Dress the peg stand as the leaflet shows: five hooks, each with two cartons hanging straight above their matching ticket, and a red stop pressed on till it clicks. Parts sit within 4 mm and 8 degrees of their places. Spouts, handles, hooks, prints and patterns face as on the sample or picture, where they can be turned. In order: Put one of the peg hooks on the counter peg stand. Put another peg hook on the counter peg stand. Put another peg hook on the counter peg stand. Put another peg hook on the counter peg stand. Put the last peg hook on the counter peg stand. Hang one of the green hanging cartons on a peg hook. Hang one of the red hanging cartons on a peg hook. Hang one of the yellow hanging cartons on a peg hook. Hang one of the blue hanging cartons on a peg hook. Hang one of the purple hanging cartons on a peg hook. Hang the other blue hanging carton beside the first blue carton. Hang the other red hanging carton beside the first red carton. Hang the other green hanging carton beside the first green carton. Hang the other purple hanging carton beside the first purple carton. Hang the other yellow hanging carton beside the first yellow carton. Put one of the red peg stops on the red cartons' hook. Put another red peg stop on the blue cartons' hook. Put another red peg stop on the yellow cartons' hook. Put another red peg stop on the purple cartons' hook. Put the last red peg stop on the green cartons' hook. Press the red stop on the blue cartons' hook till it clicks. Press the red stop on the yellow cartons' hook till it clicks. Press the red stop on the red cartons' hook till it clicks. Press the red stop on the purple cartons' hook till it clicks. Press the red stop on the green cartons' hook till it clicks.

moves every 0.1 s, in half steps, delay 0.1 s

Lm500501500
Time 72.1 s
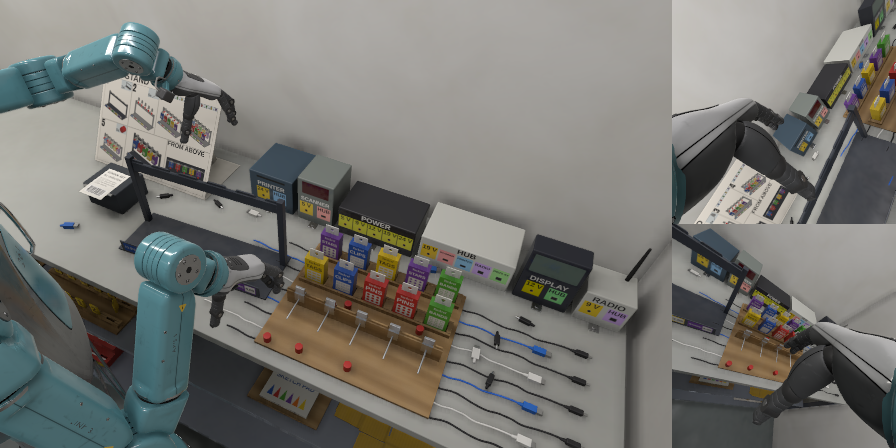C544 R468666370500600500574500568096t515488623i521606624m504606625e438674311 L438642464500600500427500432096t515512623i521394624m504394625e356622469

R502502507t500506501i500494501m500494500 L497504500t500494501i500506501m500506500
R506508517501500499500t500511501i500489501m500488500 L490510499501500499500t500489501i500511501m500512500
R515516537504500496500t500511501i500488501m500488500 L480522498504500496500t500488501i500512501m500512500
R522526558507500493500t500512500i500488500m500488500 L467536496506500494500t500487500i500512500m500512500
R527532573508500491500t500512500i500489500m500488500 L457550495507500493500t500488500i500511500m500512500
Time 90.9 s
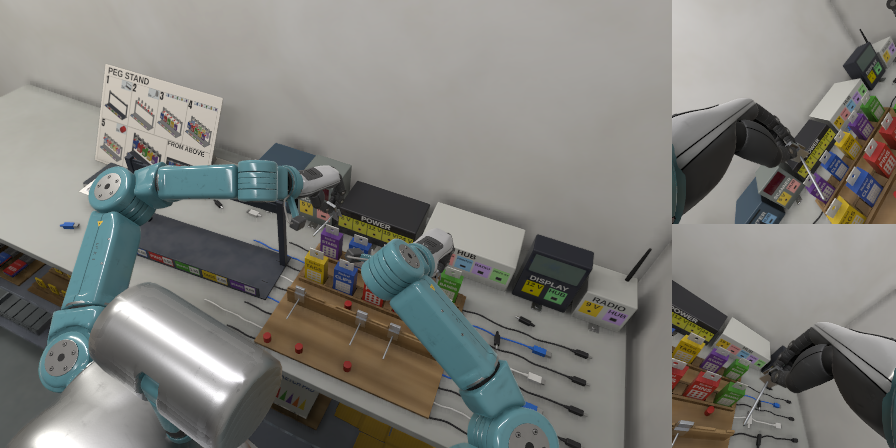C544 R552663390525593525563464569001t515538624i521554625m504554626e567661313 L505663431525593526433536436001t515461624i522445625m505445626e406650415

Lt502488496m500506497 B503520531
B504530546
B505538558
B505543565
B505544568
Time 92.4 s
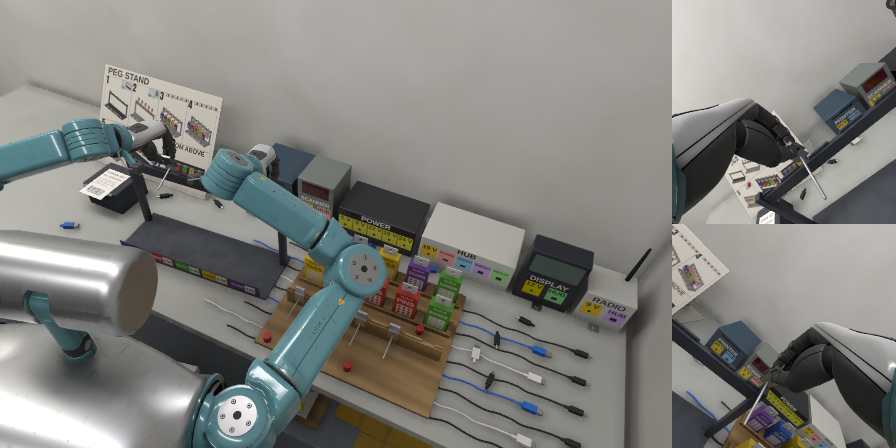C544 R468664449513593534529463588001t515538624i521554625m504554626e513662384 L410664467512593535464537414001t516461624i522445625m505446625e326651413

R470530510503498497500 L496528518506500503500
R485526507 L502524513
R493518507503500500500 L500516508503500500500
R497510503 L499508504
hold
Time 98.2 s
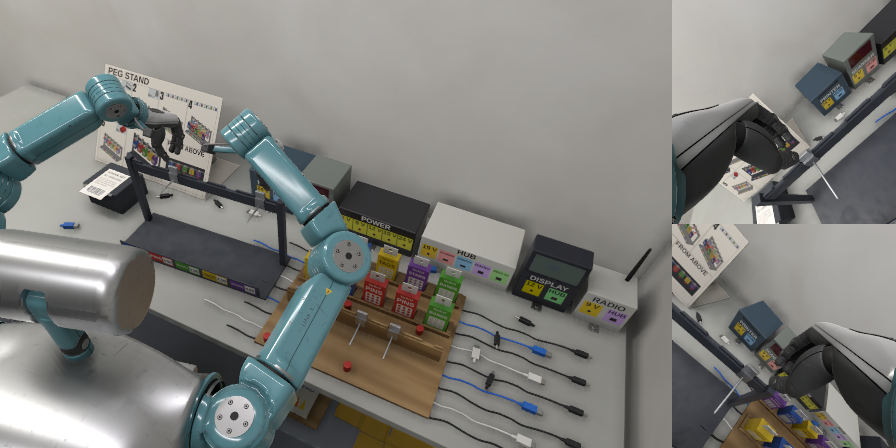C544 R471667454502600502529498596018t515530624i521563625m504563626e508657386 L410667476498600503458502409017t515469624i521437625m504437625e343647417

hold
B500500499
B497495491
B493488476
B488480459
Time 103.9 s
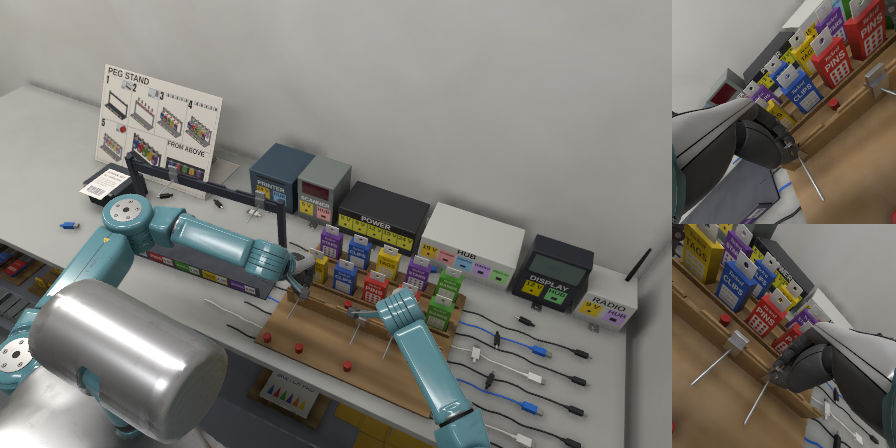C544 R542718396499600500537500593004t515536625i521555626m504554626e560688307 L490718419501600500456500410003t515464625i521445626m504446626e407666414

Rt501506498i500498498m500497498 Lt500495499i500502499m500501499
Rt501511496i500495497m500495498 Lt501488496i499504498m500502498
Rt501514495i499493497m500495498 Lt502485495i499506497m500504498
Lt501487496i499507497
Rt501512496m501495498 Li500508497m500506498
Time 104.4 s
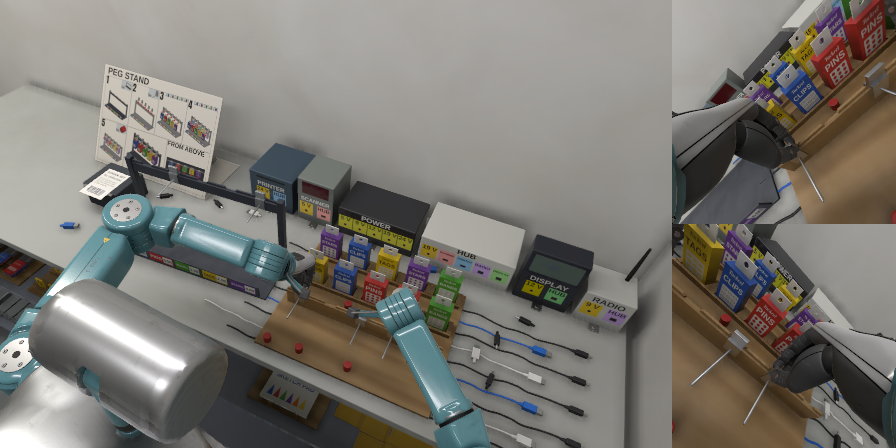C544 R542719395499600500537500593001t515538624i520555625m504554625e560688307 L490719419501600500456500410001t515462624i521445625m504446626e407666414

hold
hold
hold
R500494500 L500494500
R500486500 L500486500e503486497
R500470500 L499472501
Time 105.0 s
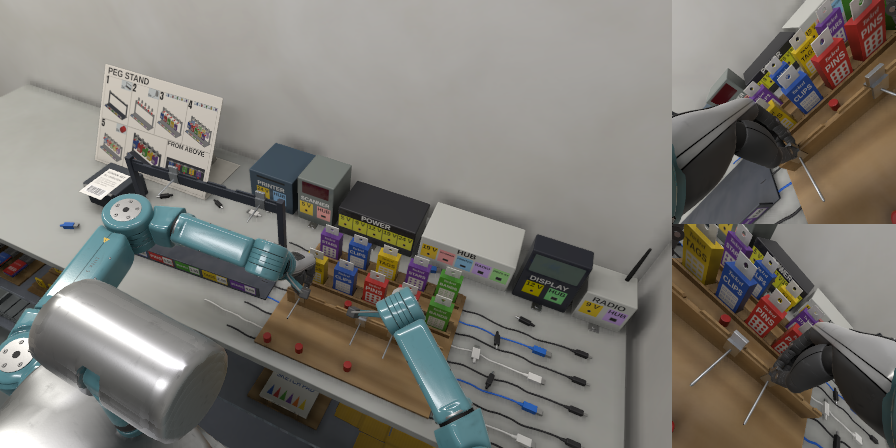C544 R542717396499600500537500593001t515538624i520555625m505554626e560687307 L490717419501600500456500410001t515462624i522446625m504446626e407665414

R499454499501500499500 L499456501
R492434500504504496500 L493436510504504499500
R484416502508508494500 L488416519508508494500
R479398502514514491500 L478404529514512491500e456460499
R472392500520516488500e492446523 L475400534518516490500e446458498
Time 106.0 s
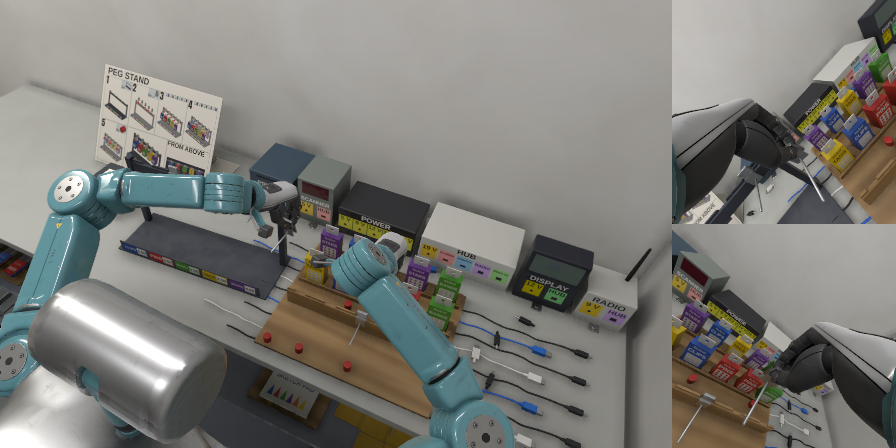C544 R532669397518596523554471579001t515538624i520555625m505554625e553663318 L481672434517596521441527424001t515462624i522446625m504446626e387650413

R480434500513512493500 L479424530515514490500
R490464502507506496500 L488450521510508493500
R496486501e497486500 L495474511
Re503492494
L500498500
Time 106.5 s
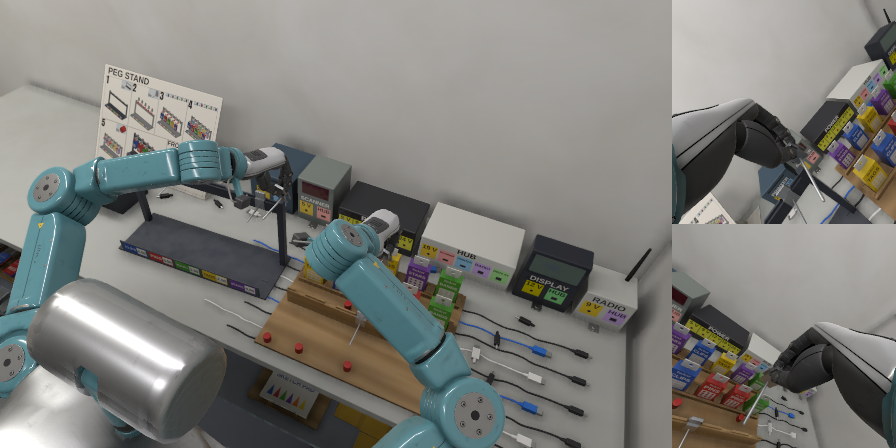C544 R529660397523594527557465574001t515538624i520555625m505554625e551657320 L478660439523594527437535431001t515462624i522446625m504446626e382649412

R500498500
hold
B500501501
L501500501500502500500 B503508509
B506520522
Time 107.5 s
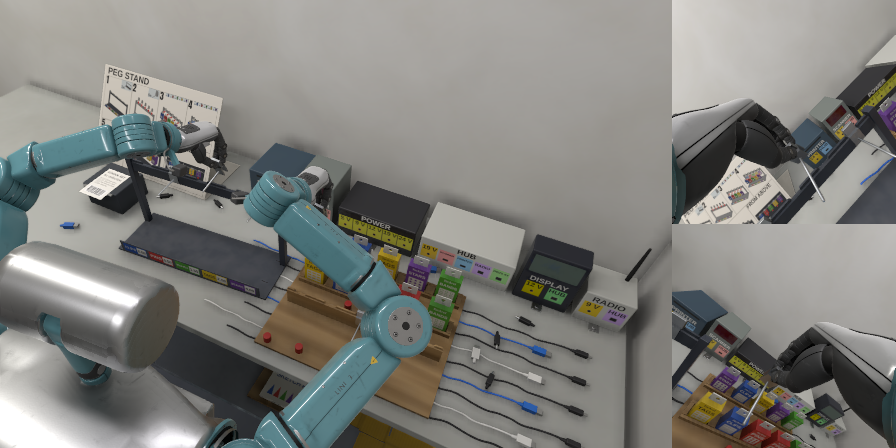C544 R487660435517594531541465584001t515538624i520555625m505554625e523657363 L428660466518593531452536420001t515462624i522446625m504446626e339649420

B513548553
B511539543
B508526529
R506500497501500501500 B503512513
hold
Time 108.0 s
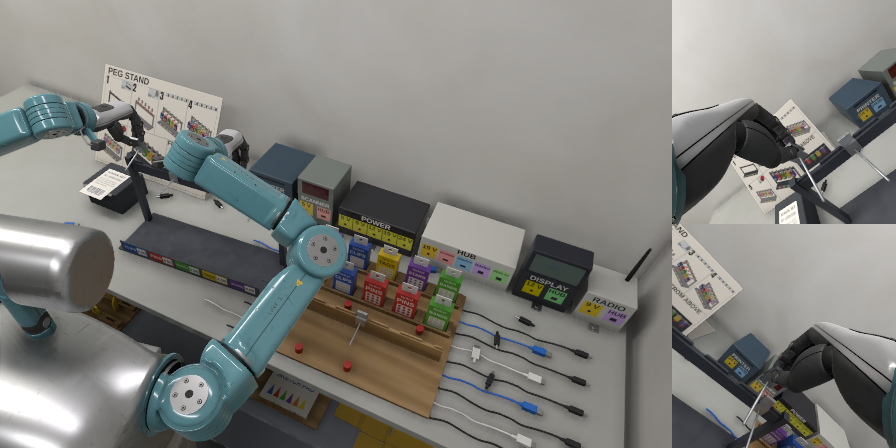C544 R451660456513594533529465589001t515538624i520555625m505554625e498657390 L389660478514593533464536414001t515462624i522446625m504446626e308649420

hold
hold
hold
hold
hold
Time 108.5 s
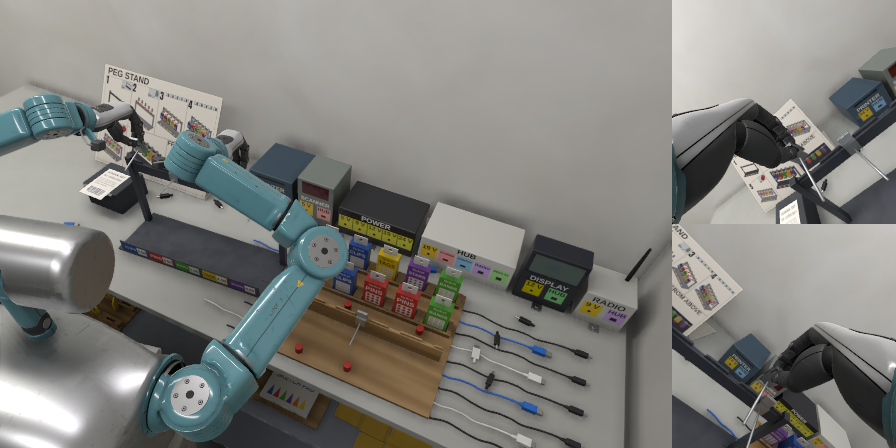C544 R453660455512593533530465589001t515538624i520555625m505554625e499657389 L391660477514593533463536414001t515462624i522446625m504446626e309649420

hold
Lm501506496
hold
hold
R493506502 L500508500501500501500
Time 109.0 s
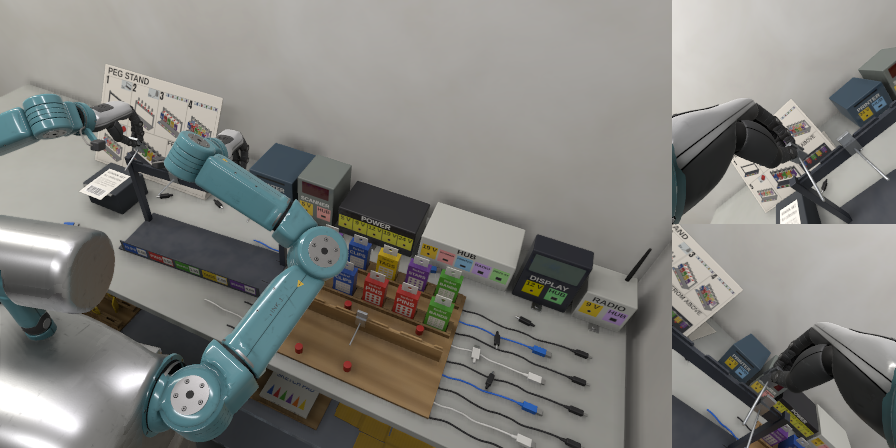C544 R453660455512593533530464589001t515538624i520555625m505554625e498657389 L391660477514593533463536414001t515462624i522446625m505447625e309649420

R482512505501498499500 L499516499
R468524508504498496500 L497528500504500501500
R459532511506496494500 L497536503507502501500
R462538511504496496500 L499538504
R475534509503498497500 L500532503501500501500
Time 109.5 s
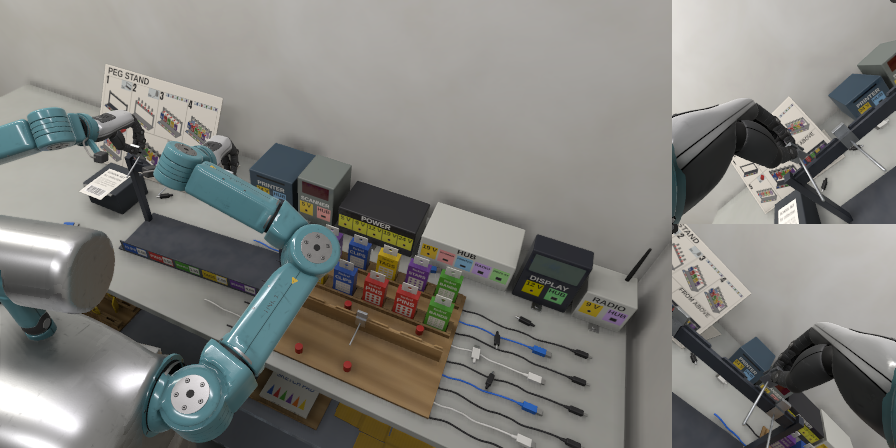C544 R445666457514592536526461588001t515538624i520555625m505554625e494660392 L390667478513592536462538416001t515462624i522446625m505447625e307653420

R487524507 L501522501501500501500
R497514503 L501512501
R501508501
Lm500505498
hold
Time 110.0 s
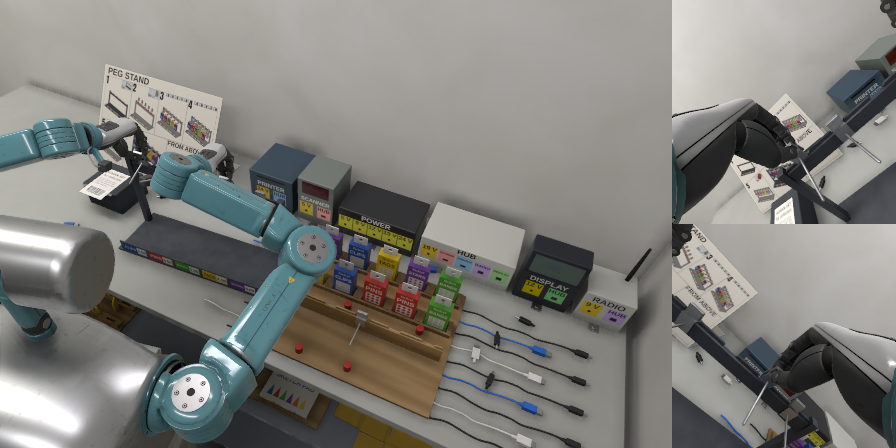C544 R444670458515592537526460588001t515538624i520555625m505554625e494662393 L390670478512592537462539416001t515462624i522446625m505446625e306654421

hold
hold
R500502500 L501502501
R500504500 L501504501
R500508503 L499508501t502487495
R500510503501498499500 L499508501499500499500
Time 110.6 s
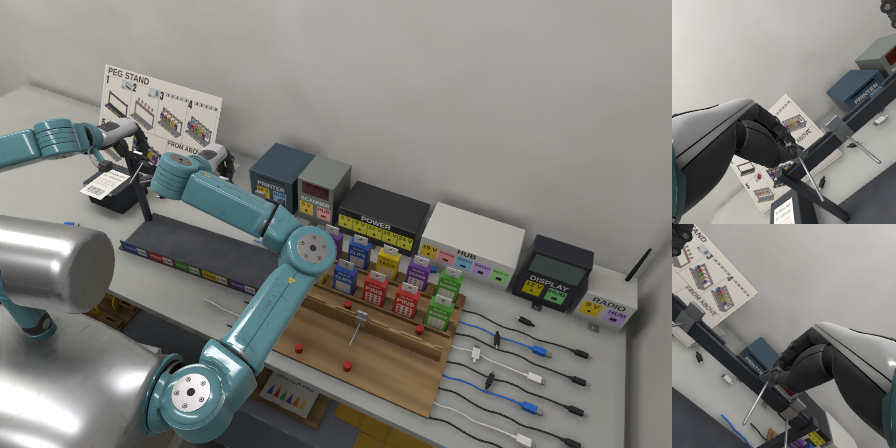C544 R444671458515592537526460588001t515538624i520555625m505554625e494663393 L390671478512592537462539416001t515462624i522446625m505446625e306655421

R501510501 L499510501
R501508501 L501508501
R501506504499500501500 L501506504497498500500
R503504508494500503500 L503502508492498503500
R503500511487500504500 L504500513486500506500
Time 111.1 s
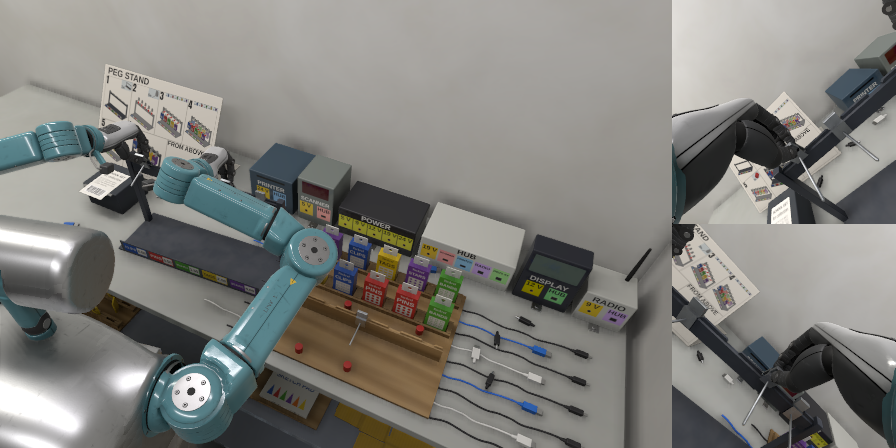C544 R444673459515592537525460588001t515538624i520555625m505554625e494664393 L390673479512593535463537415001t516462624i522446625m505446625e307655421

R504498513479500507500 L506498514479500507500
R506498514473500510500 L506500514475500509500
R506500514472500509500 L506500514473500510500e540478511
R504502513475500509500e489492503 L504502513475500509500e540480508
R503504511479500507500t501511497i500492497m500494497e487490504 L503504508479500507500
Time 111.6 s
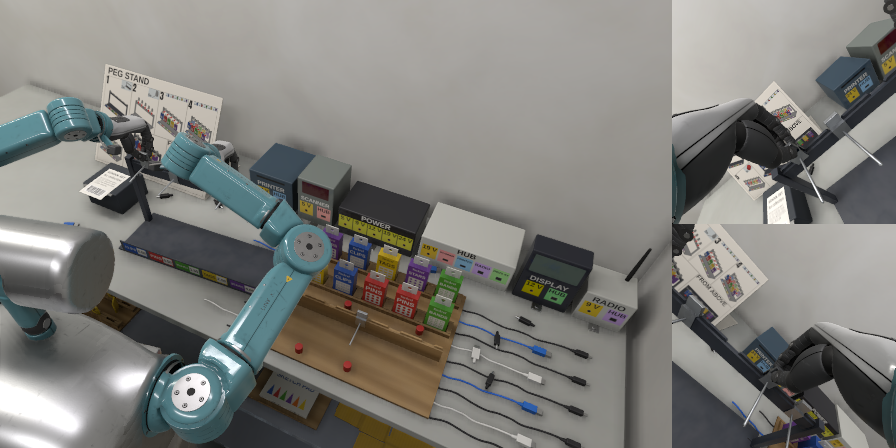C544 R445673462508598517527482594001t515538624i520555625m505554626e490661395 L392673482505599515461515409001t516462624i522445625m505446626e317651424

R503508508483500506500 L502510507483500506500
R503508506489500503500 L501508504490500504500
R501510501494500503500 L501508501
R500512500 L501510501499500501500
R500512503499500501500 L500512503497500500500
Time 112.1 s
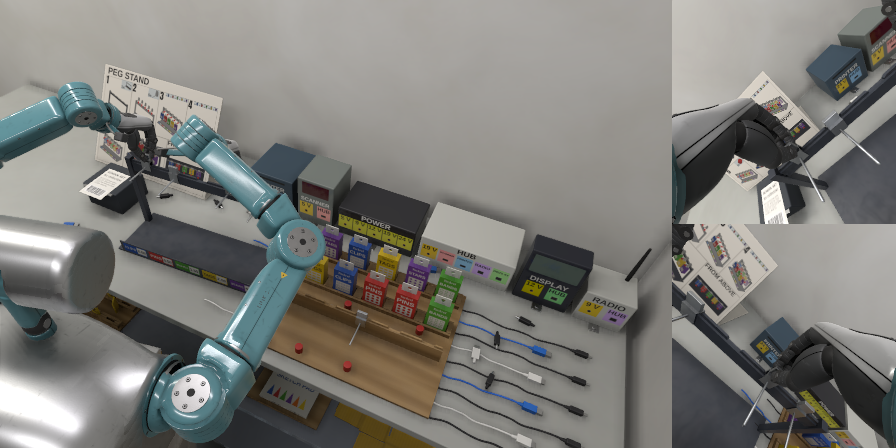C544 R445676463503600505528494596001t515538624i521555625m504554625e489661396 L392675483501600504460504408001t516462624i522445625m505446626e321651425

R500510503497500500500 L499512501497500500500
R500510500497500500500 L499510501497500500500
R500510500 L500510500499500501500
L501506501499500501500
L501504501
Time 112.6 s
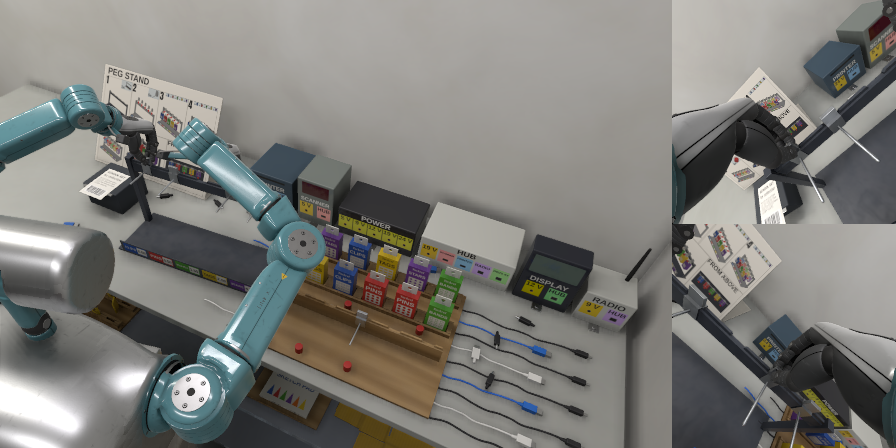C544 R445678463503600504528496596001t515538624i521555625m504554625e489663396 L392678483500600502460502408001t516462624i522446625m505446626e321652426

hold
R501502501499500501500 L500502500
hold
hold
Rt500506498i500497499m500497499 Lt500494498i499504499m500503499
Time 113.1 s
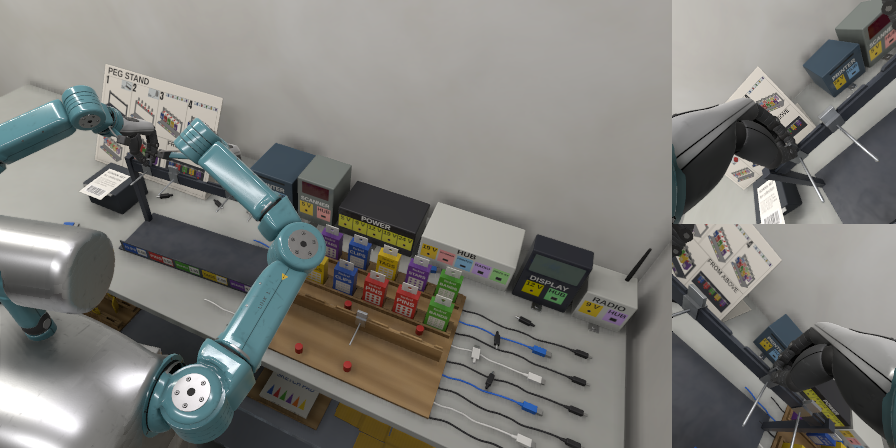C544 R445678463502600503528497596001t515538624i521555625m504554625e489663396 L392678483500600502460501408001t516462624i522446625m505446625e321652426

Rt499500500i500500501m500500501 Lt500501500i500501500m500501500
Rt500499500i500501500m500501500 Li500499500m500499500
Rt500498500i500501500m500502500 Lt500501500i500498500m500498500
Rt500498500i500502499m500502499 Lt500501500i500497500m500497500
R500502500t500498500i500503500m500503500 Lt500502500i500497500m500497500
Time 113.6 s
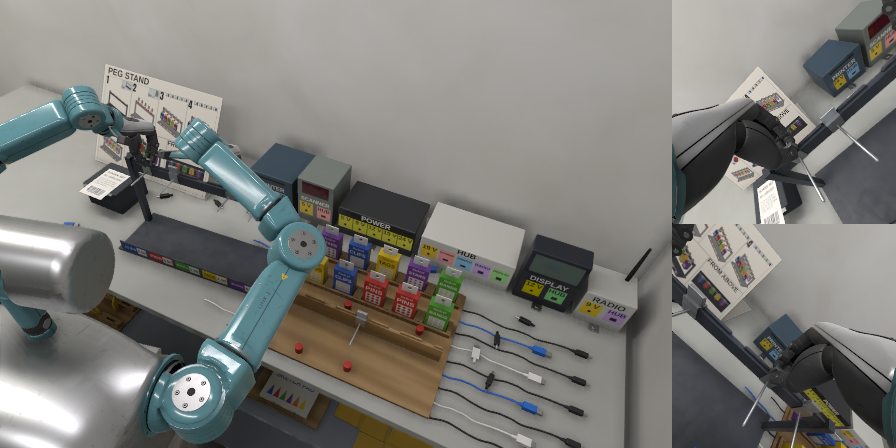C544 R445678463502600503528497596005t515536625i521556626m504555626e489663396 L392678483500600502460501408005t516464624i522444625m505445626e321652426

Rt500494500i500507500m500508500 Lt500506500i500494500m500492500
Rm500507500
Rt500497500 Lt500503500
hold
hold
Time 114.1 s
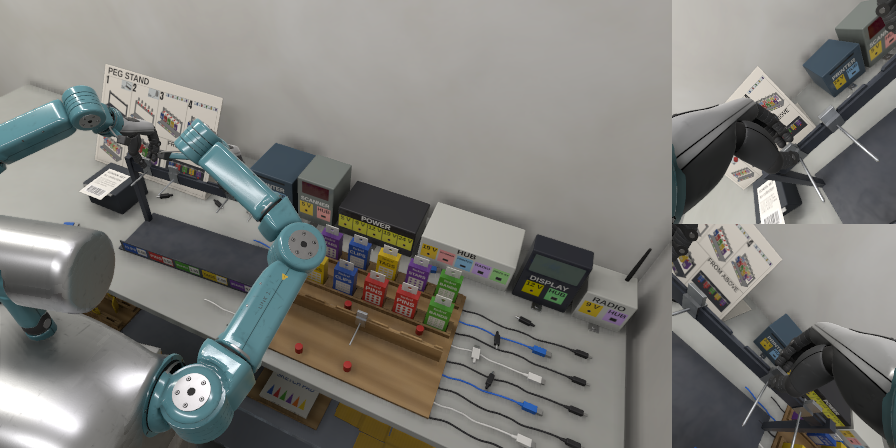C544 R445678463502600503528497596018t515530625i521563625m504563626e489663396 L392678483500600502460501408017t516469624i522437625m505436626e321652426

hold
R500496500 L500496500
R500490500 L500490500
R500478500 L500476500
R500464500501496499500 L500460500
R503460497503488497500 L500454500
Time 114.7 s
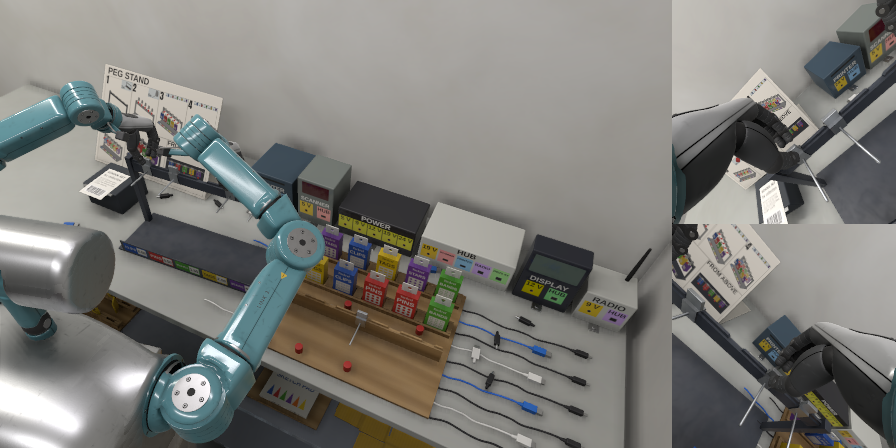C544 R445674463502600503527496596018t515530625i521563625m504563626e488660396 L392673483500600501460501408017t516469624i522437625m505436626e322650425

R507468498504478496500 L500460500
R510480498506470494500 L501474501
R513490498506464494500
R514496497504462493500 L500498500
R513496496506462491500
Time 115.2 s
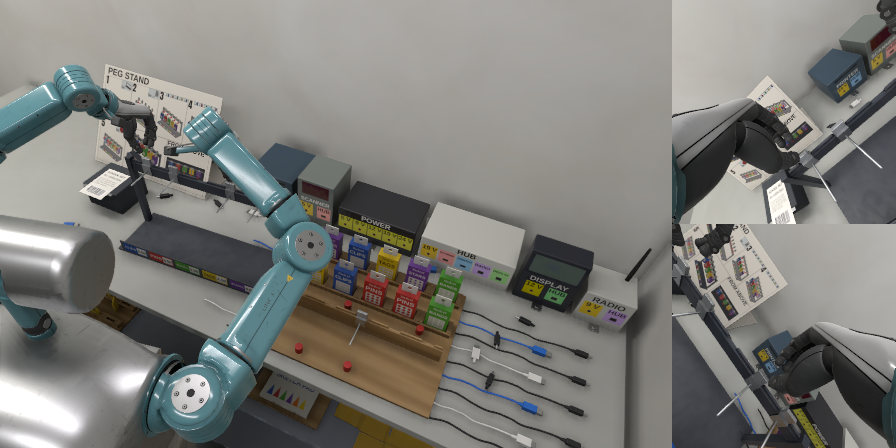C544 R448669463506599509499491600018t515530625i521563625m504563626e493660393 L392668483500600501460501408017t516469624i522437625m505436626e325647425

R511498497507462493500
R513498498507460493500
R514498497506460494500e527508484
R514498497506462494500
R513496496506462494500
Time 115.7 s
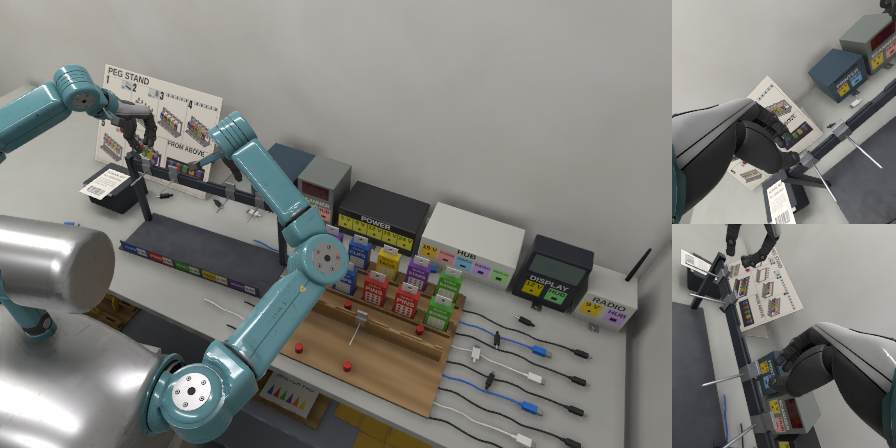C544 R452668462508598517463487592018t515530625i521563625m504563626e500663389 L392667483500600502460501408017t516469624i522437625m505436626e324647425

R511498497507462493500 L500500500
R513498498506468494500
R510498498504478496500
R506498500503486497500
hold
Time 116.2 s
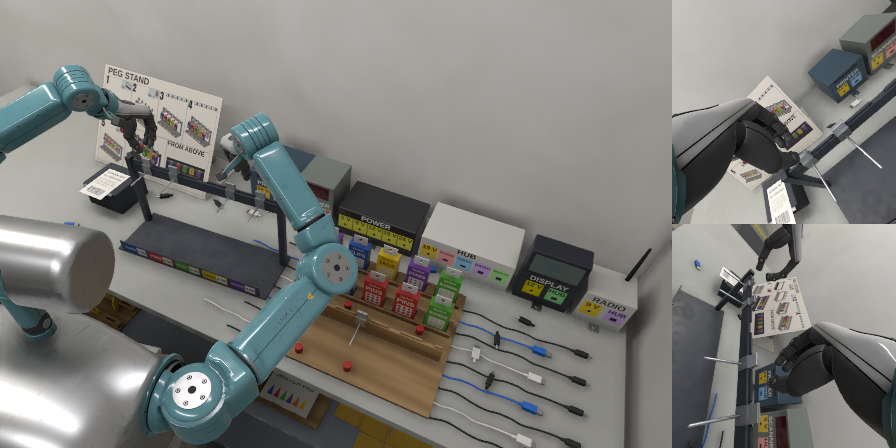C544 R454667462507597524441485579018t515530625i521563625m504563626e503666388 L392667483500600502460501408017t516469624i522437625m505436626e324647425

hold
hold
B500497498
B500489492
B500478483
B499466474
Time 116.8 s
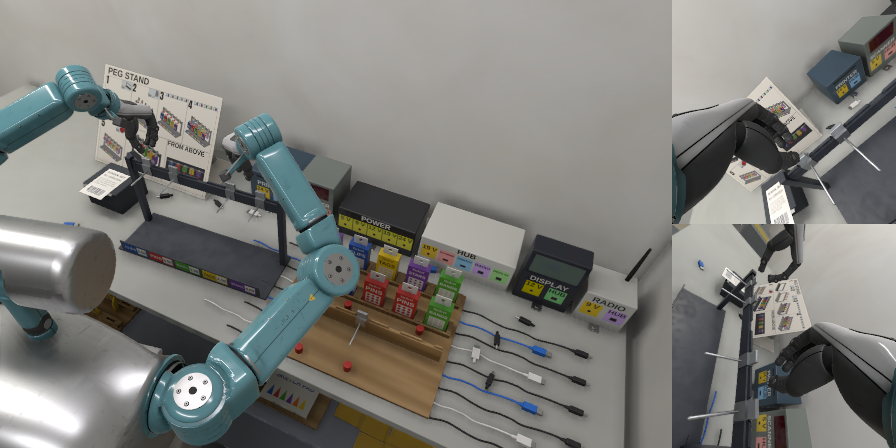C544 R459667460508597524442485580018t515530625i521563625m504563626e509666384 L397667483500600501458501409017t516469624i522437625m505436626e332647425

B498456467
B498447461
B498441456
B497438453
B497436452
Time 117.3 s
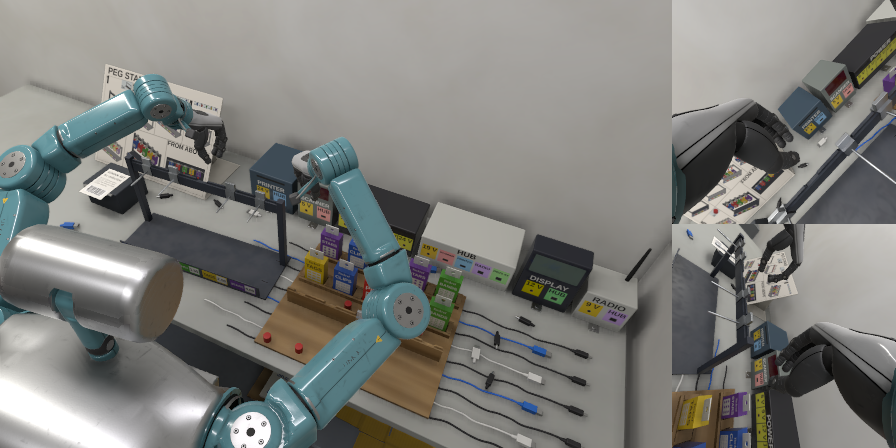C544 R505668441511597522454485587018t515530625i521563625m504563626e546666356 L447668472500600501446501416017t516469624i522437625m505436626e377647424

B497436452
R499500499 B497439454
B497444457
B498450462
B499459469
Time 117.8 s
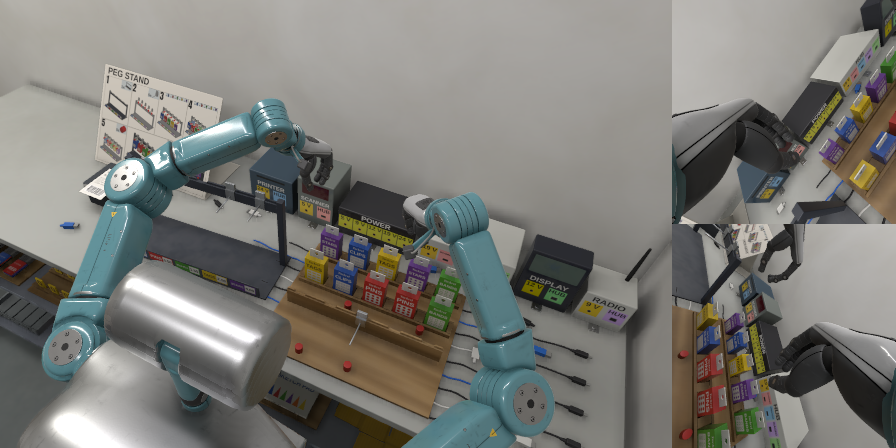C544 R557668409515597520470485594018t515530625i521563625m504563626e581666320 L505667449500600502432501427017t516469624i522437625m505436626e426647415

B499469476
B499480485
B500492494
hold
hold
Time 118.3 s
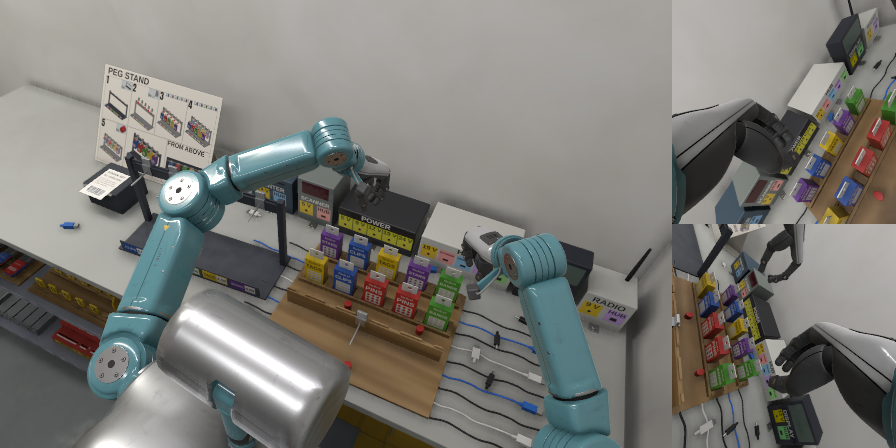C544 R574667395516597519476485596018t515530625i521563625m504563626e590666308 L525667438500600502428501431017t516469624i522437625m505436626e440647411

R500500500
hold
hold
hold
R499506501501494499500t500498500i500501500m500502500 L500506494500498500500
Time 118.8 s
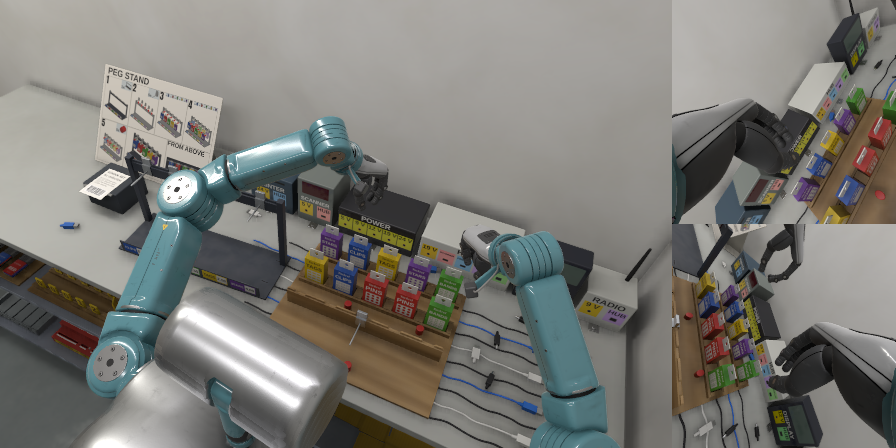C544 R573667395516597519476485596018t515530625i521563625m504563626e590666308 L524667439500600501428501431017t516469624i522437625m505436626e440647411

R499512501500488497500t500493500i500507500m500507500 L501512487500496500500
R494522503501478496500t500487500i500513500m500512500 L501526476500494500500
R492530506503470494500t500484500i500516500m500516500 L501538465500490500500
R492536506503464491500t500487500i500512500 L502548452499486501500
R492538506503462491500i500507500m500507500 L503554445497484500500
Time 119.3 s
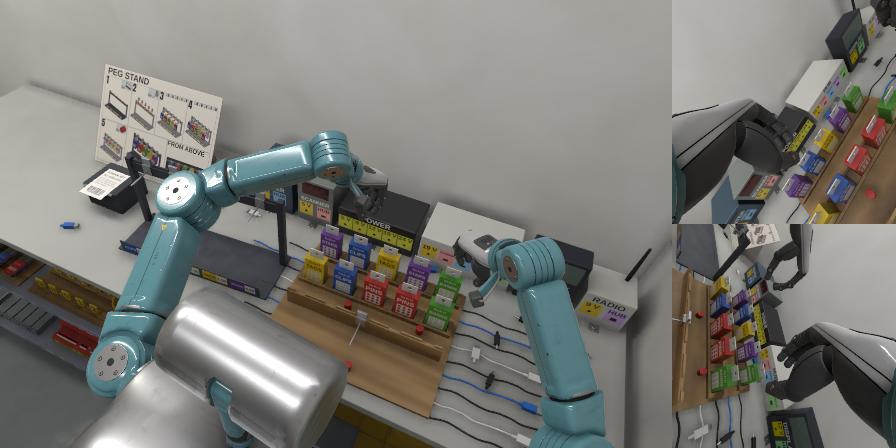C544 R572673396516596523458485590046t515516625i521578626m504578626e590671308 L524674433500600502432501427017t516469624i522437625m505436626e438649412

R490538507503462491500 L502556443499484499500
R490538507503462491500 L502558443500484500500
R492538506503462491500 L502558443499484501500e511506500
R493538507503462491500 L503558442499484501500
R493536507504462490500 L503556442499484501500
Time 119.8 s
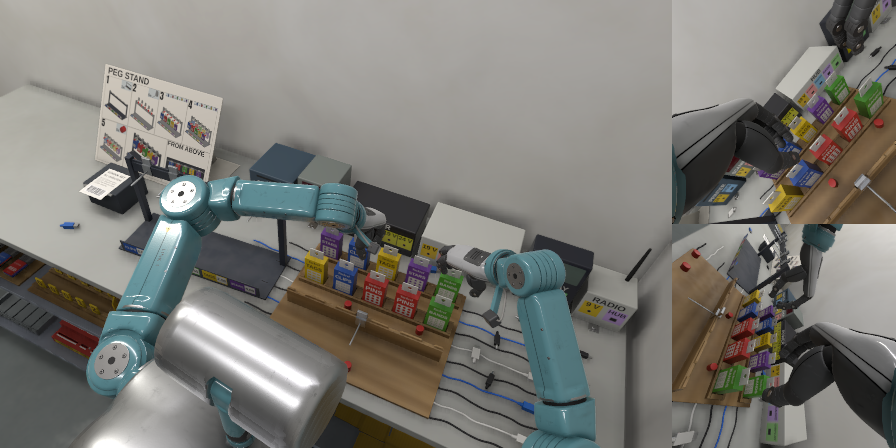C544 R570683398514594531429488569056t515511625i521582626m504582626e589677309 L525689418500600501444501417017t516469624i522437625m505436626e440652413

R493538507504462490500 L502558443499486501500
R493540507503464491500 L502556449499486499500
R492542506501466493500 L502552458499488499500
R494544506501476493500 L501548470499492501500
R499548504501486496500 L500544483499496501500e516512498
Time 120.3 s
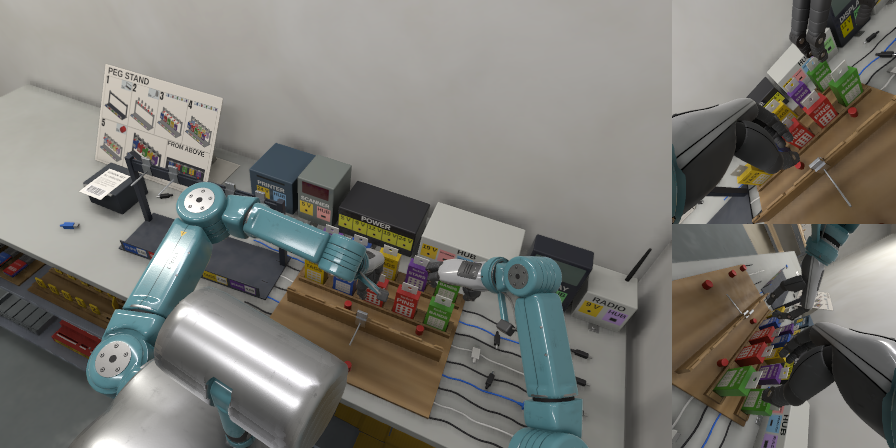C544 R568693400510592538409492542056t515511625i521582626m504582626e587683313 L525703405500600500454500411017t516469624i522437625m505436626e447657413

R500550506 L500536492500498500500
R500550506500498500500 L500526497
R500536503 L500518500
R500522500 L500512500
R500510500
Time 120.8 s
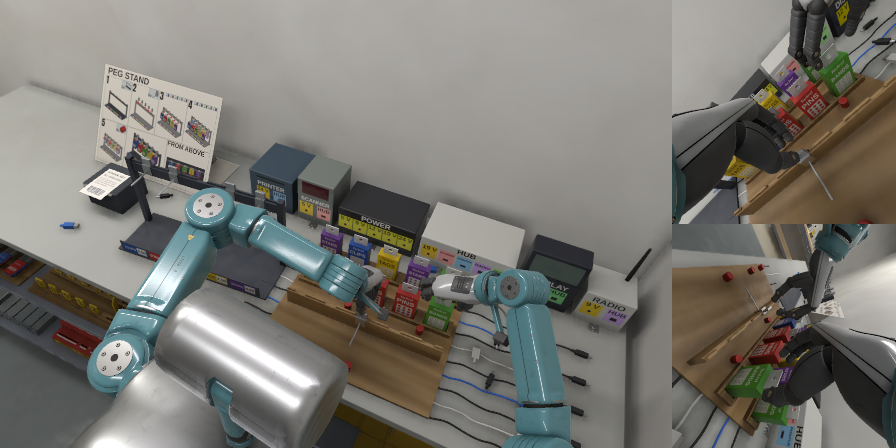C544 R568705402509592539408493538056t515511625i521582626m504582626e587689312 L525711403500600500456500410017t516469624i522437625m505436626e448659413

hold
hold
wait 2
R501504501 L500502500
R501510504 L500506500
R502518507 L500512500
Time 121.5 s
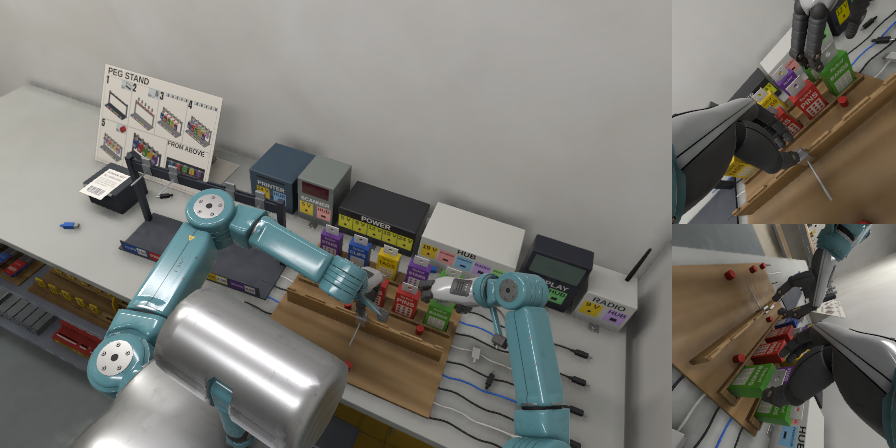C544 R568706402509592539408493538056t515511625i521582626m504582626e586689312 L525712403500600500456500410017t516469624i522437625m505436626e448660413

R502524510 L499516501
R503526511 L499520501
R502526510e497502503 L500522500
R502522510e497502503 L500520500
R503518508 L500514500
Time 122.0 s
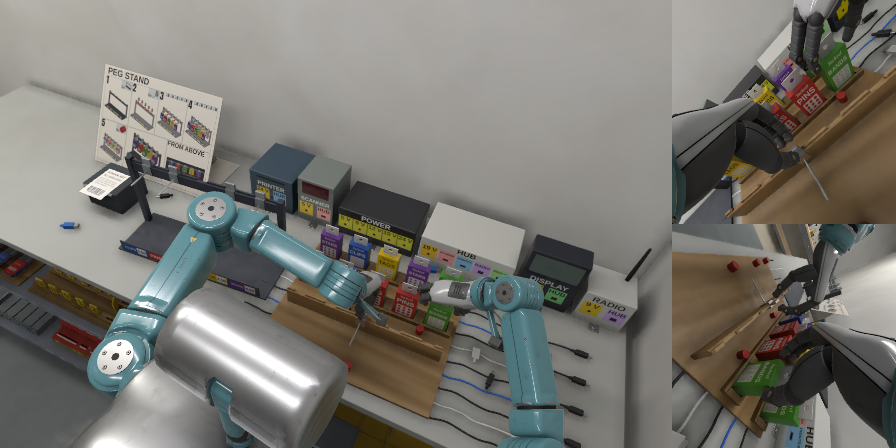C544 R568712404509592538408494538056t515511625i521582626m504582626e585691313 L525717403500600500456500410017t516469624i522437625m505436626e448663413

R501514504 L500510500
R501508504
L501502499
hold
hold
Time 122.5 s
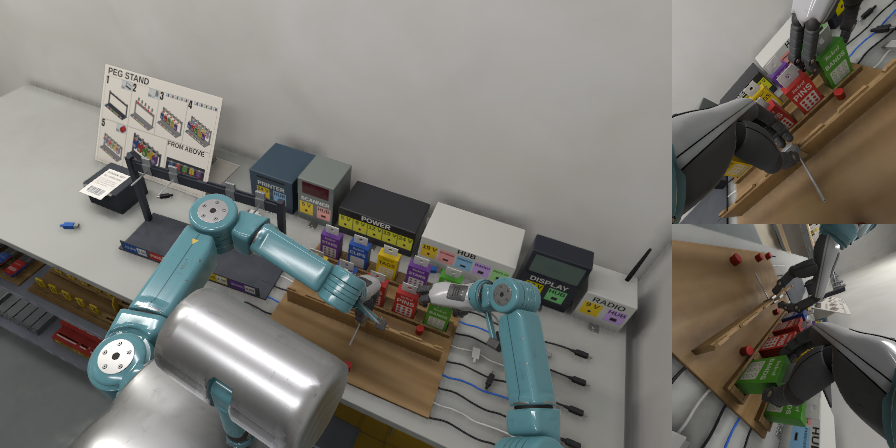C544 R569715406509592539408493538056t515511625i521582626m504582626e585692314 L525718403500600500456500410017t516469624i522437625m505436626e449663413

hold
Lt500495500i499505500m499506499
hold
Li500505500m500506500
Lt499496500i500505500m500505500
